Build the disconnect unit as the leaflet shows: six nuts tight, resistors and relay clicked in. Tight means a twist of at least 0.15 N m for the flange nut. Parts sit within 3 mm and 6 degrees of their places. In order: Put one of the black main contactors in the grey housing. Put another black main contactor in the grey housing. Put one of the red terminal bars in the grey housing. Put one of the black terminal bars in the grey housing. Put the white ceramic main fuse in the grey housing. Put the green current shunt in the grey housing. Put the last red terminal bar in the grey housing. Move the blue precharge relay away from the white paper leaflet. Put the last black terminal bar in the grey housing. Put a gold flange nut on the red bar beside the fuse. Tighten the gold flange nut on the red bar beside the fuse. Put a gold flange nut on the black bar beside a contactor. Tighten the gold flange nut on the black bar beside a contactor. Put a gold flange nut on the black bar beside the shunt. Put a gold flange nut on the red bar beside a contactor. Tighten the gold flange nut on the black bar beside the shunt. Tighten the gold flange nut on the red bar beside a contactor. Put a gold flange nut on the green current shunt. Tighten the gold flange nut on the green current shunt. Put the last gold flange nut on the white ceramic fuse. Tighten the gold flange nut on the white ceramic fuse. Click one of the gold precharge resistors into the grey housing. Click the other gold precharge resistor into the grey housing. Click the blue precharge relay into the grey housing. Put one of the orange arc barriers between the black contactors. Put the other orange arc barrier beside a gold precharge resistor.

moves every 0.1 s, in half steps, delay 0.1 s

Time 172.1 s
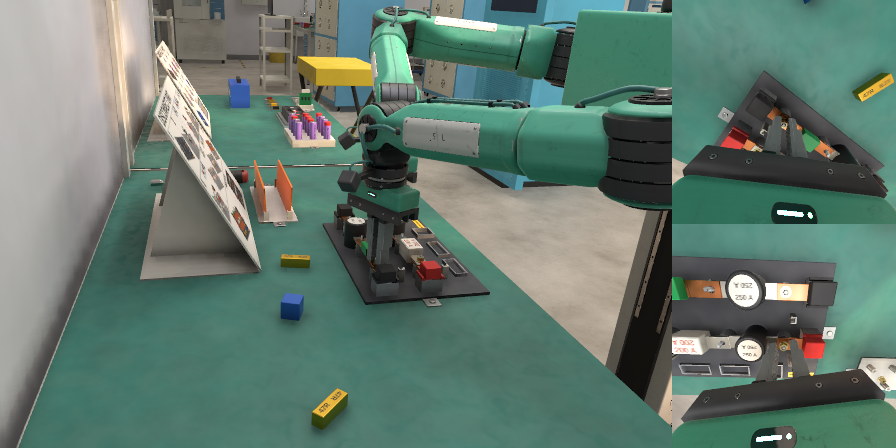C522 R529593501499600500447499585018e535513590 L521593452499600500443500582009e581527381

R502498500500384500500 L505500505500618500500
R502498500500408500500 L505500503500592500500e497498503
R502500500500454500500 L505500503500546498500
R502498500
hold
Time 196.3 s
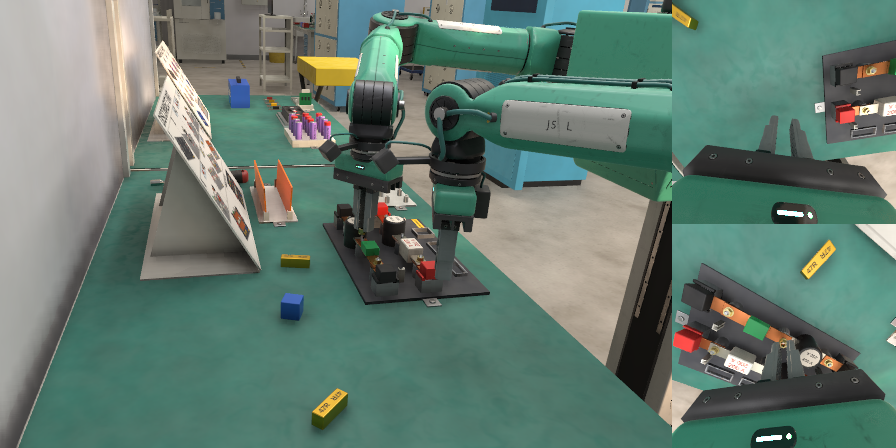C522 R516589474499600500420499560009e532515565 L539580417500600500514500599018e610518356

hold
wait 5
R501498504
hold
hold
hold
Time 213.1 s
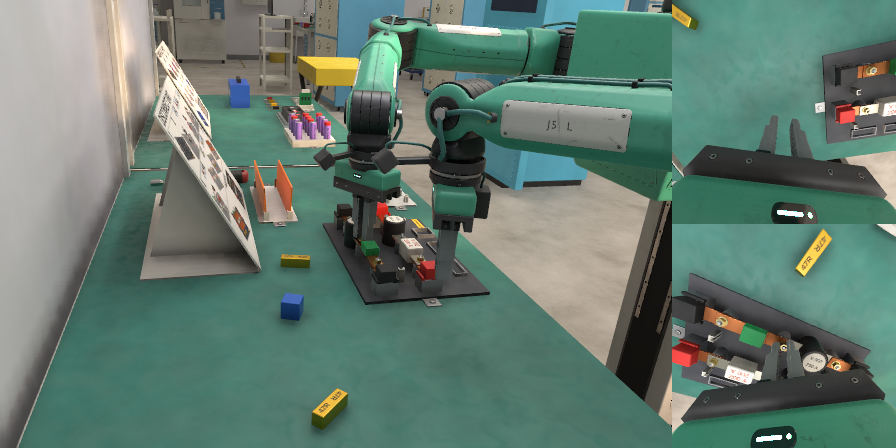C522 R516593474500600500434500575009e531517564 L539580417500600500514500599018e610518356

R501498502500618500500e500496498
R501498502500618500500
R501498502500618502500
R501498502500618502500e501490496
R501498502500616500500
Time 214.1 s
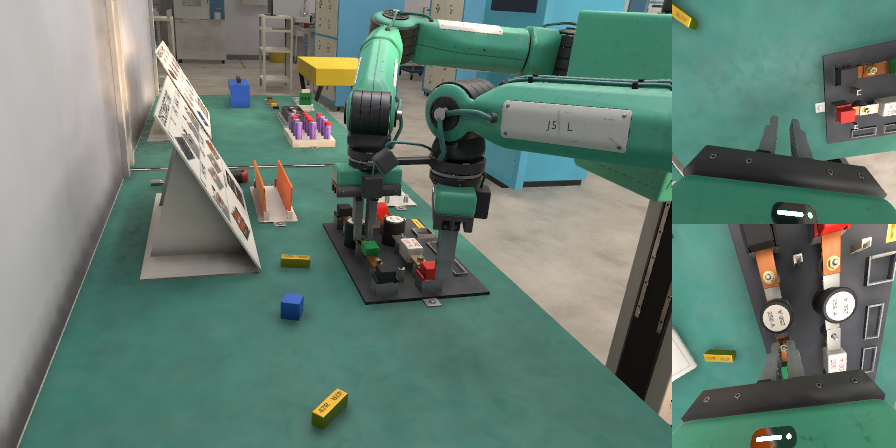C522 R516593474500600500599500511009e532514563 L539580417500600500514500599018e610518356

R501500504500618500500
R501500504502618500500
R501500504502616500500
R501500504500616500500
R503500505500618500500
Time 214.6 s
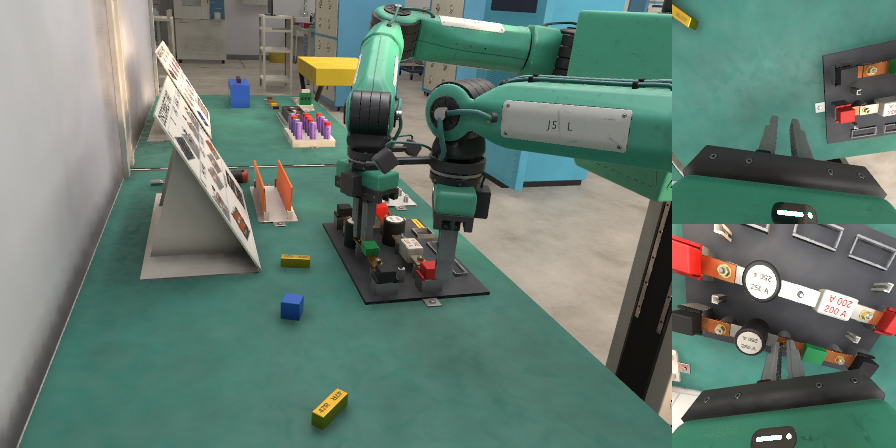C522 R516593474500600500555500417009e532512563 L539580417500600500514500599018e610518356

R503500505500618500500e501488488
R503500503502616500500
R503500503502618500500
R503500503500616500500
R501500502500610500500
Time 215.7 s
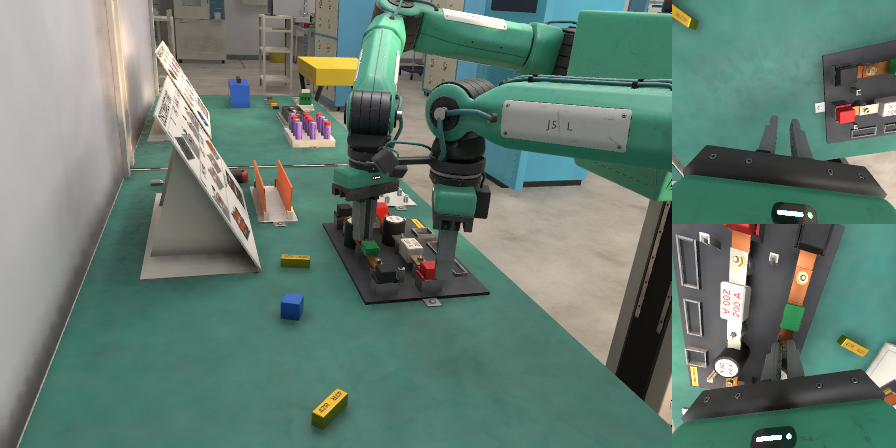C522 R516593474499600500420499440009e532507561 L539580417500600500514500599018e610518356

hold
hold
R501498502500492500500
R501498502500452500500
R501500502500408500500
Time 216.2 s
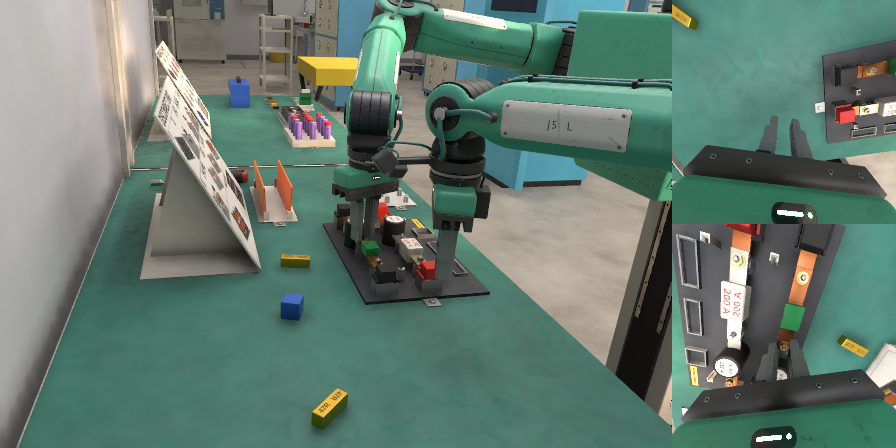C522 R516593474499600500422500438018e532507561 L539580417500600500514500599018e610518356

R501500502500386500500
R501498502500382500500e498514500
R501496502500382500500
R501498502500382500500
R501500502500382500500
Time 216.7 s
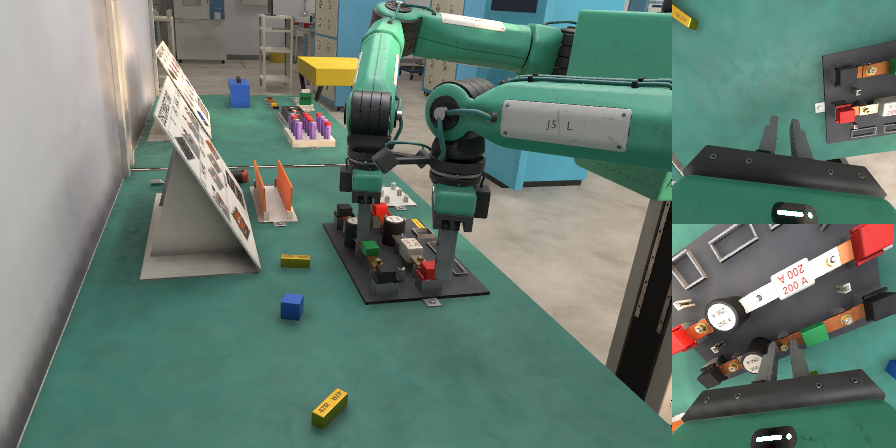C522 R516593474499600500508500400018e532510562 L539580417500600500514500599018e610518356

R502498500498382500500e500508502
R502498500500384500500
R501498502500382500500
R501498502500382500500
R501498502500384500500
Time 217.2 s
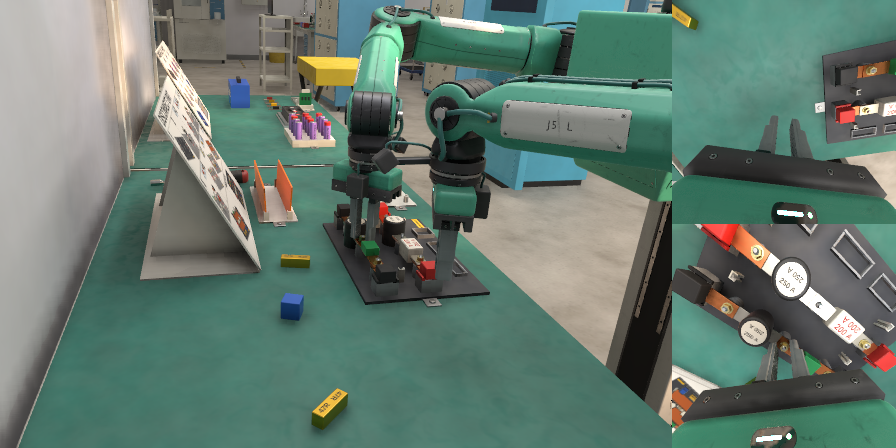C522 R516593474499600500592501461018e532513563 L539580417500600500514500599018e610518356

R501498502500384500500
R501498502500382500500e499508496
R501498502500380500500
R501498502500384500500
R501500502500384500500
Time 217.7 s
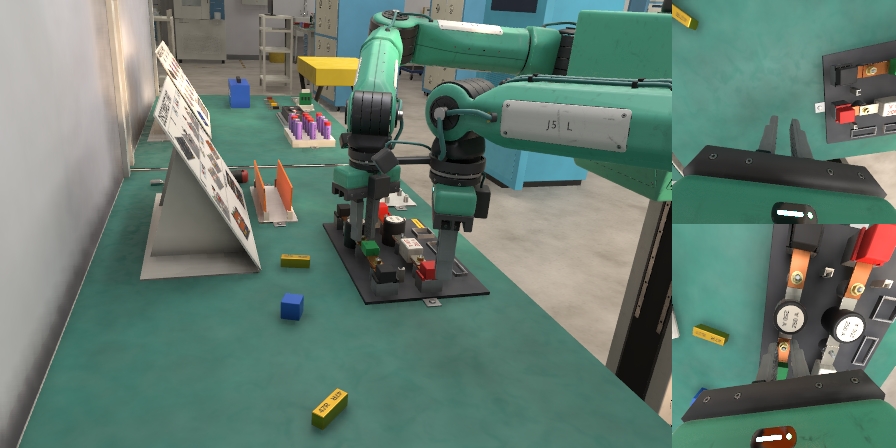C522 R516593474499600500577501564018e532515564 L539580417500600500514500599018e610518356

R501498502500382500500
R501498502500382498500e500506500
R501498502500384500500
R502498500500384500500
R501500502500382500500
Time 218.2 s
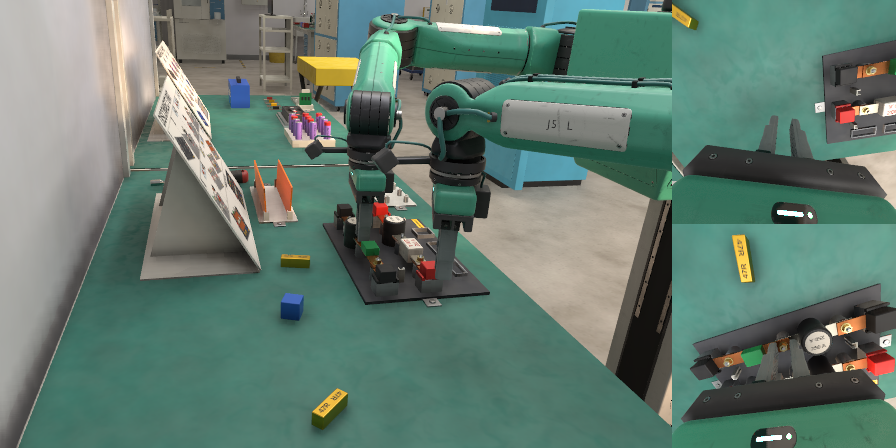C522 R516593474499600499480501598018e531517564 L539580417500600500514500599018e610518356

R501498502500382500500
R501498502500390500500
R502498500500432500500e499500494 Le498502501
R501498502500476500500
R501498502
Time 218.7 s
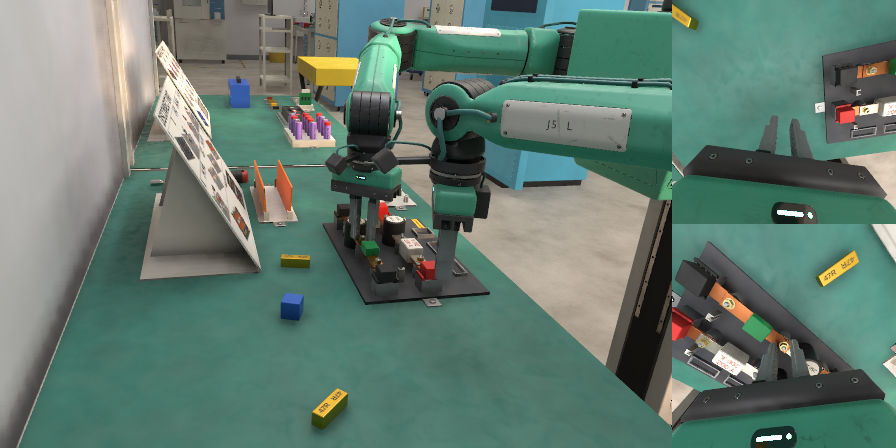C522 R516593474500600499409500540018e531518564 L539580417500600500514500599018e610518356

hold
R501498502500500500482
hold
hold
hold
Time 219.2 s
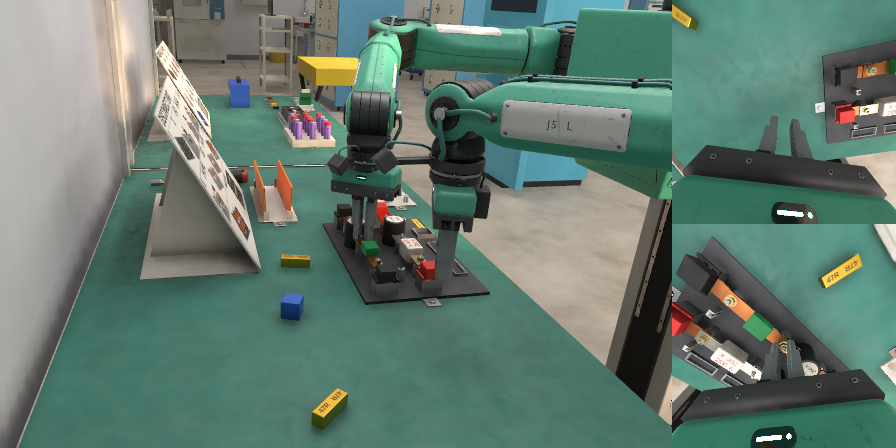C522 R516593474500600500408500539009e531518564 L539580417500600500514500599018e610518356

R501498502500508502500
R501498502500548502500
R501498502500592500500
R501498502500614500500
R501498502500618500500e501494496
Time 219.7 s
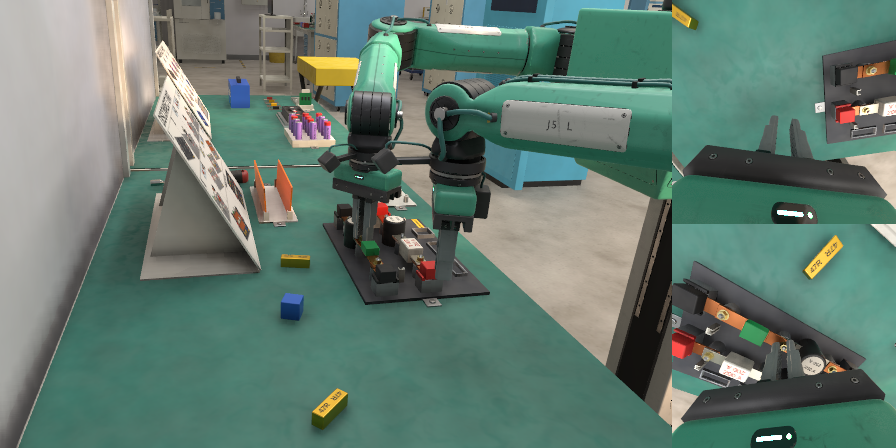C522 R516593474499600500426500568009e531518564 L539580417500600500514500599018e610518356

R501498502500616500500
R500498502500616500500
R500498502500618500500
R500498502500618502500
R499498504500618502500
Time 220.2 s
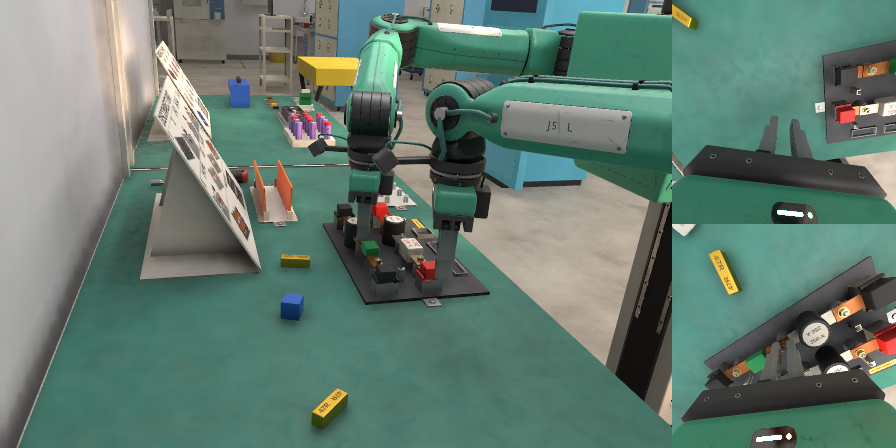C522 R516593474500600500526500597009e531516564 L539580417500600500514500599018e610519356

R501498504500616502500e500492498
R501498504500616500500
R501498504500618500500
R501498504500616500500
R501498504500616500500e500490490
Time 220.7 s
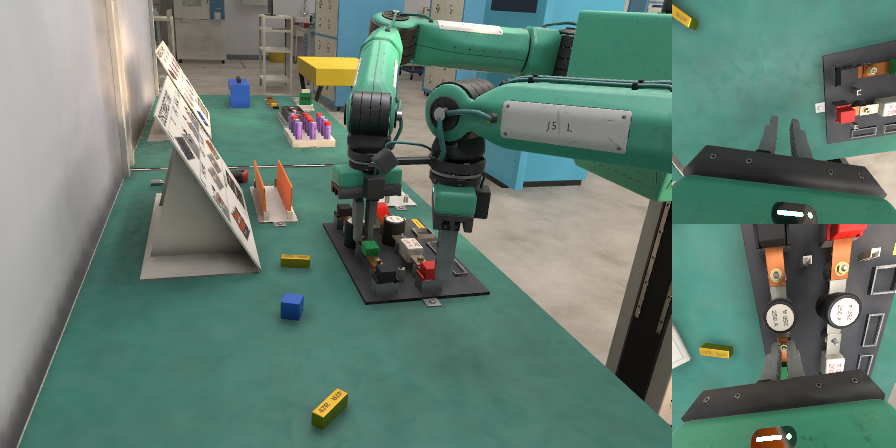C522 R516593474500600499598501521009e532515563 L539580417500600500514500599018e610519356

R501498504502618500500
R501498504502618500500
R503498505502620500500
R503498505500618500500
R503498505500618500500
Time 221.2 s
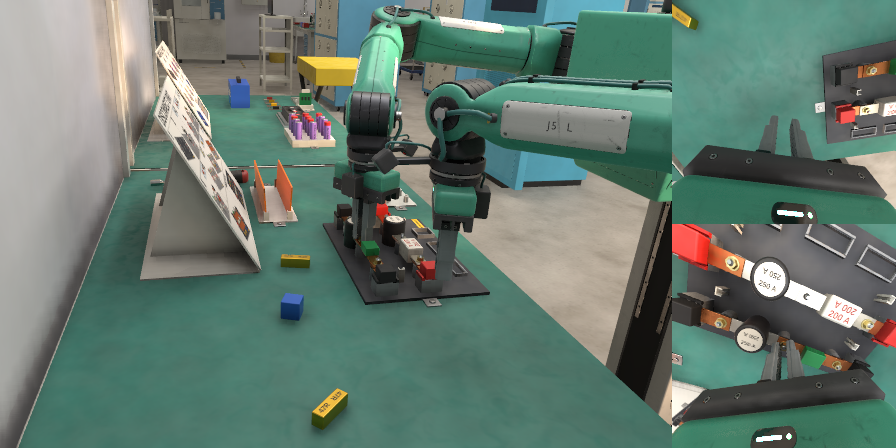C522 R516594474500600500564500423009e532512563 L539580417500600500514500599018e610519356

R503498505500618500500e501488488
R503498503502618500500
R503498503502618500500
R503498503500618500500
R503498503500610500500
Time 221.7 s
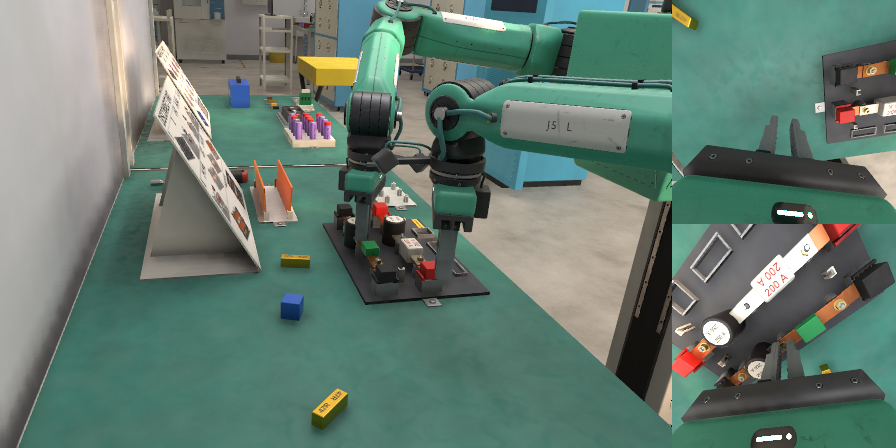C522 R516594474499600500462500408009e532509562 L539580417500600500514500599018e610519356

R503498503500570500500
R503498503500526500500
hold
hold
R501498502500498500510
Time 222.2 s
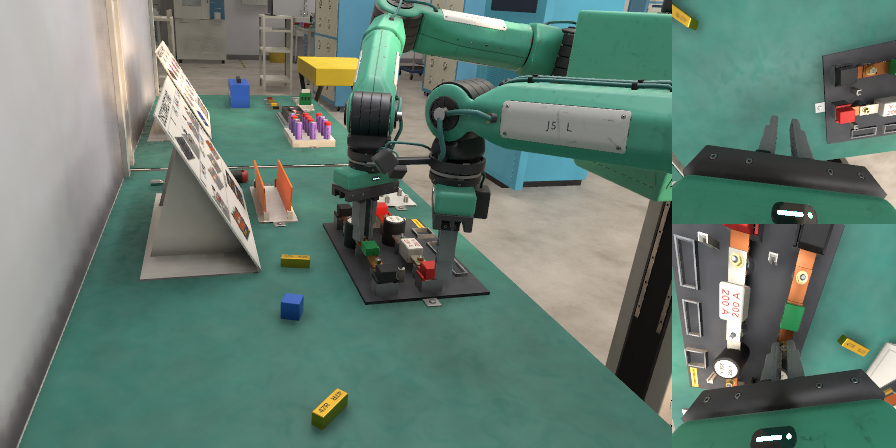C522 R516594474499600500420499440009e532508561 L539580417500600500514500599018e610519356

R501498502500498500509
hold
hold
R501498502500492500500
R501498502500452500500
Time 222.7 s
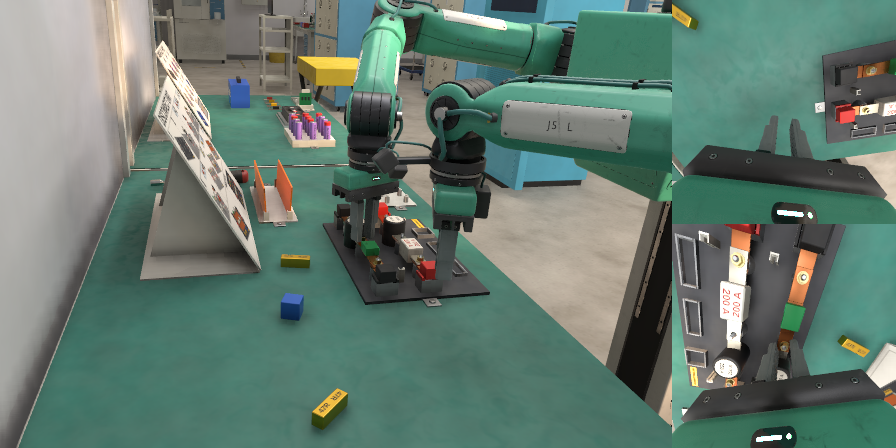C522 R516594474499600500420499439018e532508561 L539580417500600500514500599018e610519356

R501498502500408500500
R501498502500388500500
R501498502500382500500e498514500
R502500500500382500500
R502500500500382500500
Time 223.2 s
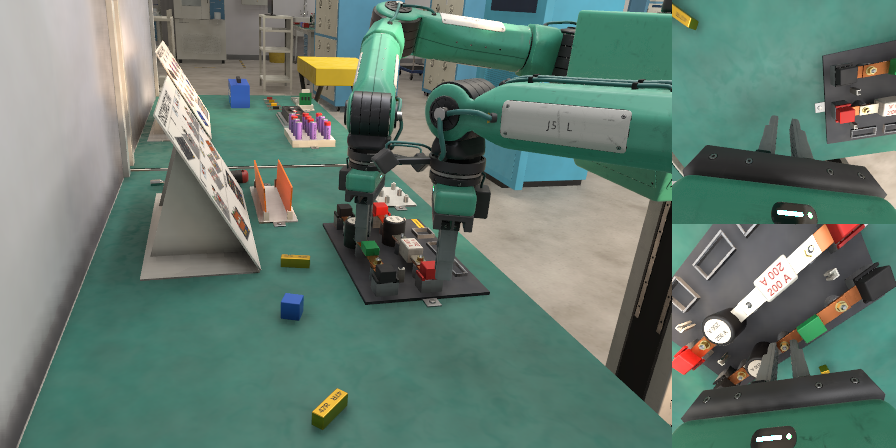C522 R516594474499600500486500401018e532510562 L539580417500600500514500599018e610519356

R501498502500384498500
R501496502500382500500e500508502
R501498502498382500500
R501500502500382500500
R501500502500384500500
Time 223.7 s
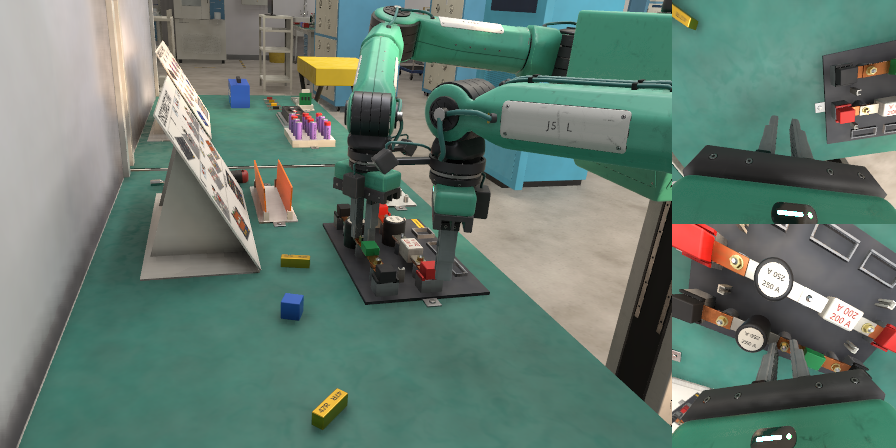C522 R516594474499600500582500442018e532513563 L539580417500600500514500599018e610519356

R502498500500384500500e500506500
R501496502500382500500
R501496502500384500500
R501498502500382500500
R501500502500382500500
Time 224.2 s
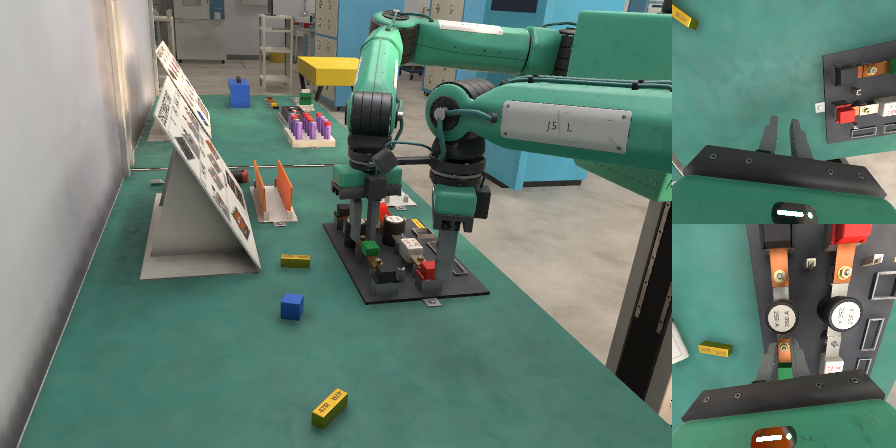C522 R516593474499600500589501545018e532515563 L539580417500600500514500599018e610519356

R501500502500382500500e500504500
R501498502500382498500
R501496502500384500500
R501498502500384500500
R501500502500382500500
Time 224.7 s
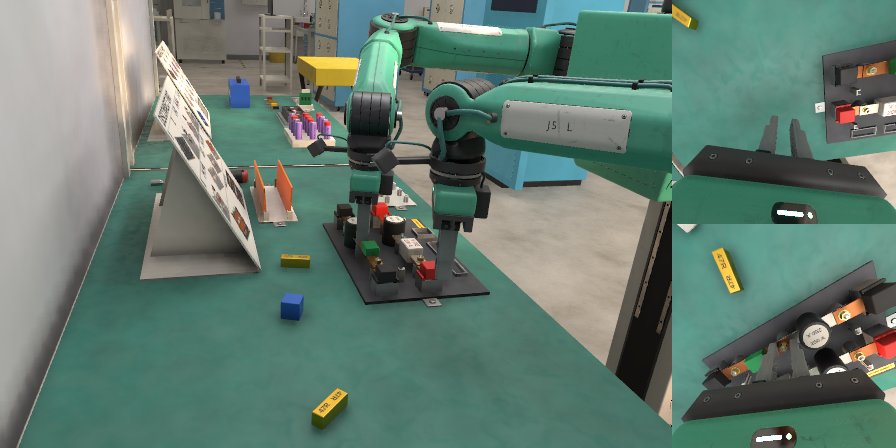C522 R516594474499600500501500600018e531516564 L539580417500600500514500599018e610519356

R501500502500384500500
R501498502500382500500
R502496500500392500500e500502498
R502498500500432500500
R501498502500474500500
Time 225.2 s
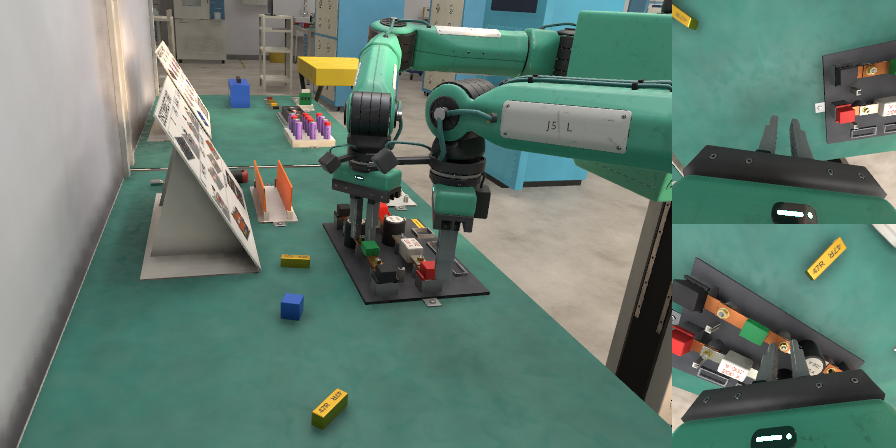C522 R516594474500600499413500549018e531518565 L539580417500600500514500599018e610519356

hold
R501498502
R501498502500500500482
hold
hold
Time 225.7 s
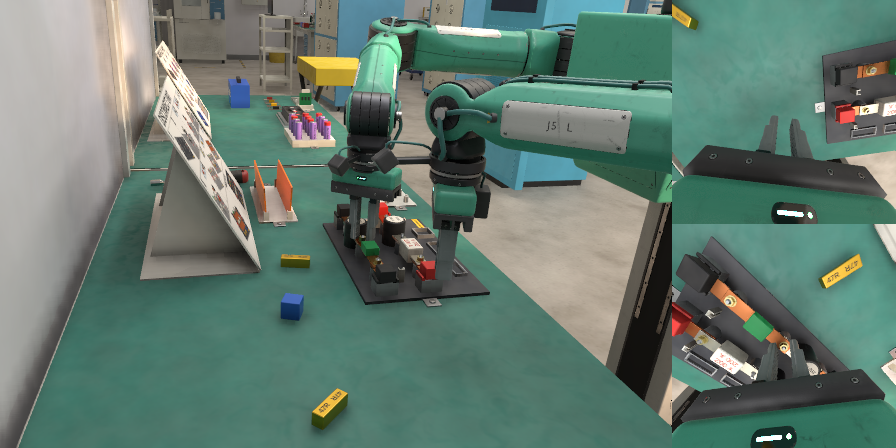C522 R516594474500600499408500538010e531518564 L539580417500600500514500599018e610519356

hold
R501498502500510500500
R501498502500550500500
R501498502500592500500
R501498502500612500500
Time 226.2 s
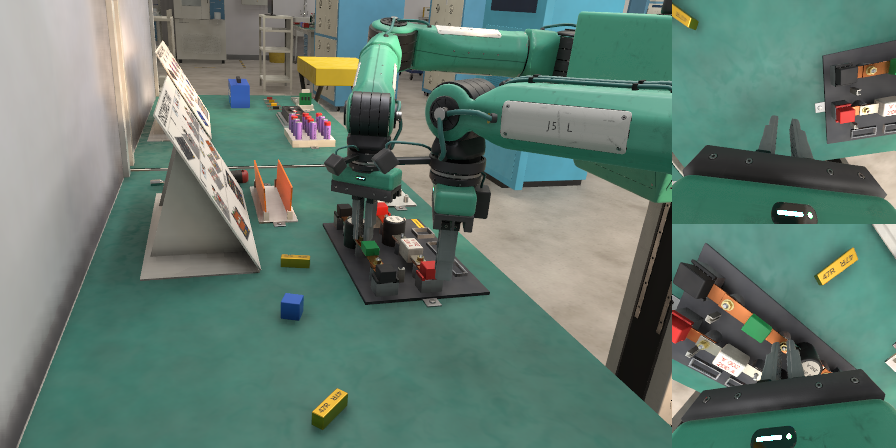C522 R516594474500600500415500552009e531518564 L539580417500600500514500599018e610519356

R501498502500618500500e500492492
R501498502500618502500
R500498502500616502500
R500498502500616500500
R500498502500618500500
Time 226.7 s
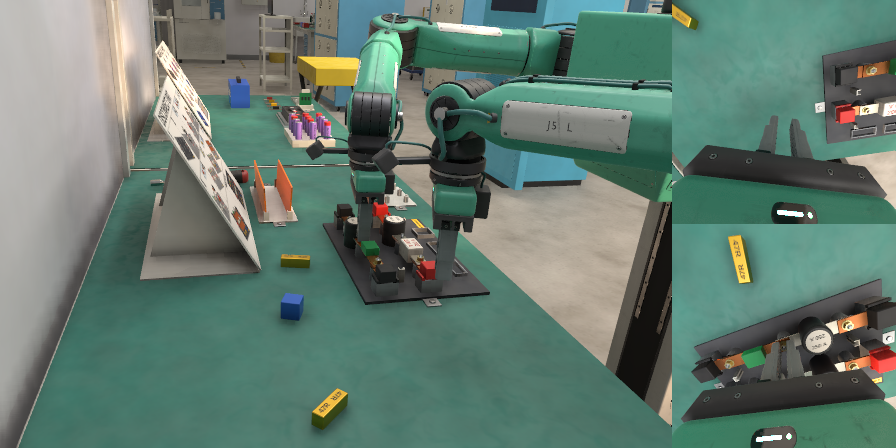C522 R516594474499600500505501600009e532516564 L539580417500600500514500599018e610519356

R501498504500618500500
R501498504500618500500
R501498504500618502500e500492492
R501498504500618500500
R501498504500618500500
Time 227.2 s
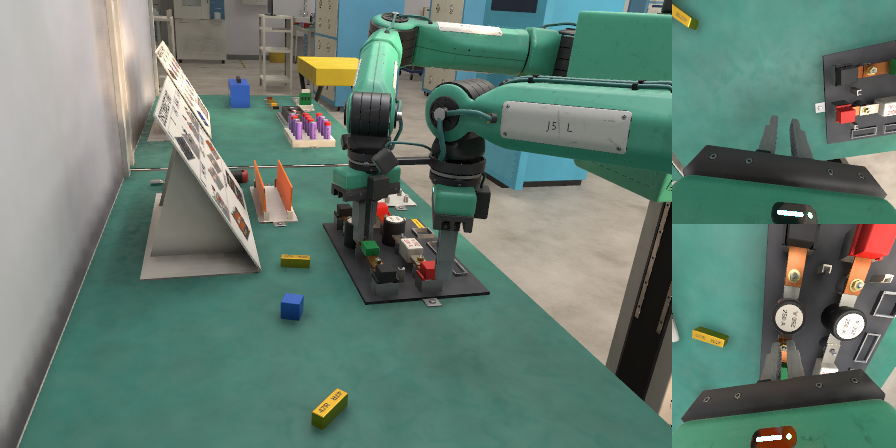C522 R516594474499600499591501542009e532515564 L539580417500600500514500599018e610519356

R501498504502616500500
R501498504502618500500
R501498504500618500500e500490490
R503498505500618500500
R503498505502616500500
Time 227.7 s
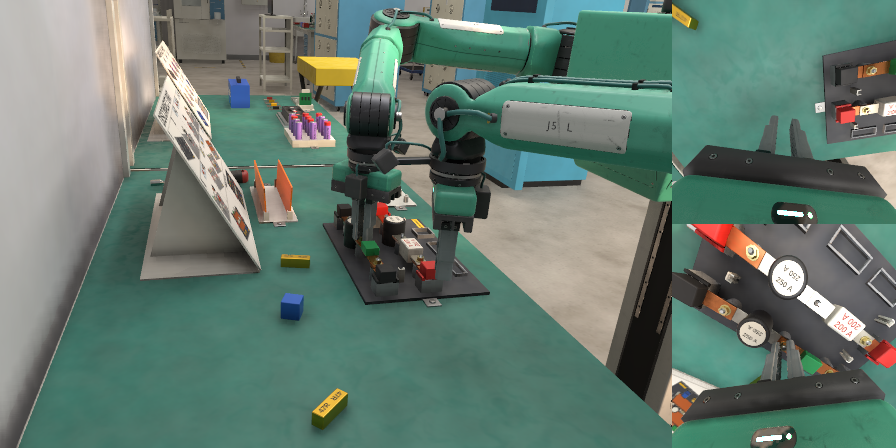C522 R516594474500600499579500438009e532513563 L539580417500600500514500599018e610519356

R503498505502618500500
R503498505500618500500
R503498503500618500500
R503498503500618500500e502486492
R503498503500618500500
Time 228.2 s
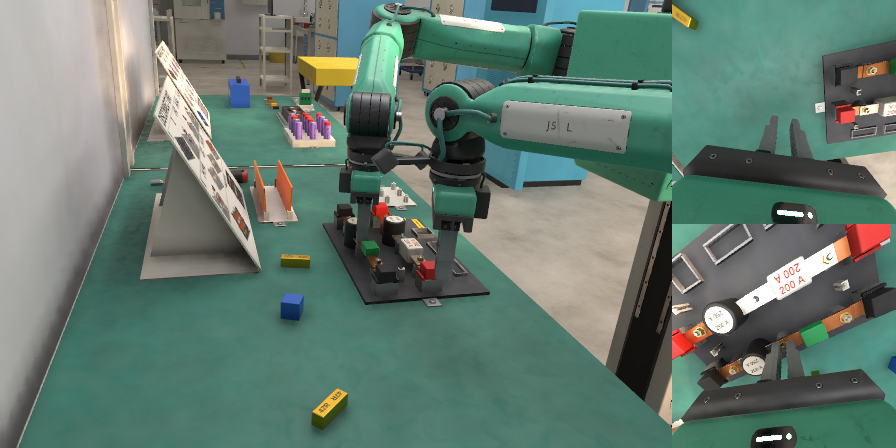C522 R516594474499600499482499402009e532511562 L539580417500600500514500599018e610519356

R503498503500610498500
R501498502500572498500
R501498504
hold
hold
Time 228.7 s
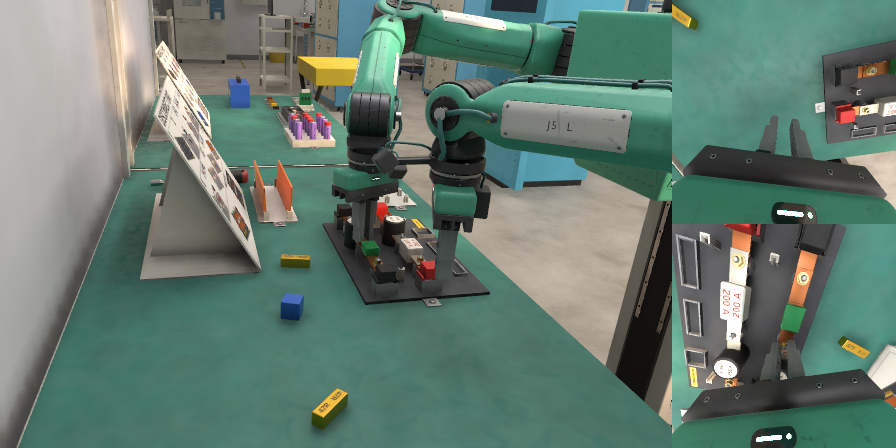C522 R516594474500600499421500439010e532508561 L539580417500600500514500599018e610518356

R501498504502500500510
R501498504502500500508
hold
hold
R502488500
R502470500
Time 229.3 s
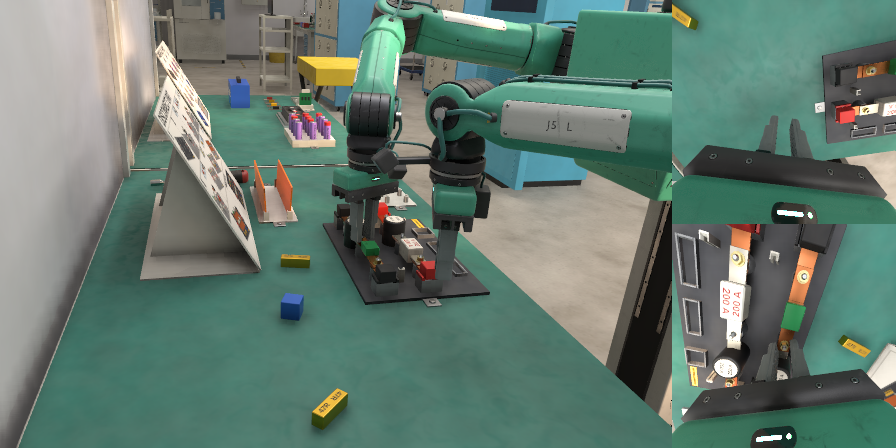C522 R516594474500600500420500439018e532508561 L539580417500600500514500599018e610518356

R503456521498482500500
R507454557498450500500
R510464589500422500500
R511484601500408500500
R510498605500402498500e514502598
